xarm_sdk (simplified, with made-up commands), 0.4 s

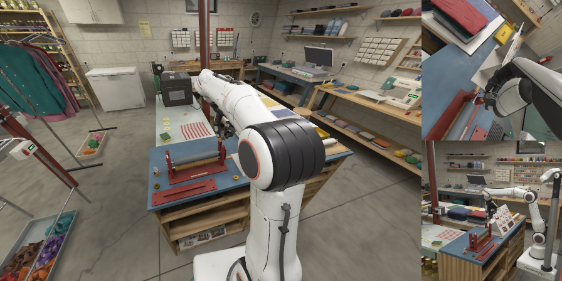R 618 -17 236, -3 16 -99, 18 -97 -17, 22, tips 21 46 176, 34 88 178, 8 89 177, -14 60 80, -31 60 73. Base. Camera 27 143 676, 77 -13 -62, -16 -99 0
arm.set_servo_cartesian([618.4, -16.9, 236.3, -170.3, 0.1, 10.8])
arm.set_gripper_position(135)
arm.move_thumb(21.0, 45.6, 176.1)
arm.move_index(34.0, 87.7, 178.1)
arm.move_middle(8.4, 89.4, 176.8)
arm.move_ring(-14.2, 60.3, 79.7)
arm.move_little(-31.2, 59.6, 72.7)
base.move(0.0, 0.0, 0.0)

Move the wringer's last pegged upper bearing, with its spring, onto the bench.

arm.set_servo_cartesian([542.3, -11.8, 201.6, -170.3, 0.2, 22.3])
arm.set_gripper_position(42)
arm.move_thumb(22.1, 53.6, 174.1)
arm.move_index(32.3, 81.9, 176.3)
arm.move_middle(8.3, 86.5, 175.8)
arm.move_ring(-14.4, 60.7, 79.4)
arm.move_little(-29.9, 58.9, 73.3)
base.move(0.0, -0.1, 0.0)
